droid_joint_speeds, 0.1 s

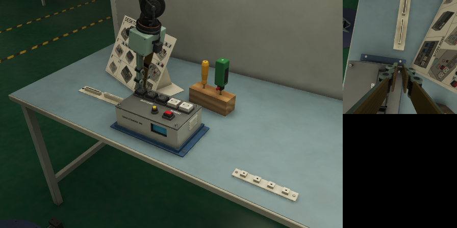R joints 33 45 103 17 40 -137, 685 -344 133, 0 22 -97, 100 1 0, 13. Torso joints 187. Base. Camera -196 -1096 759, 68 47 -56, 56 -83 -2

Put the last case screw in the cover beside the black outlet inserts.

[0.00, -0.01, 0.00, 0.00, 0.01, 0.00, 0.87, 0.000, 0.000, 0.000, 0.00]
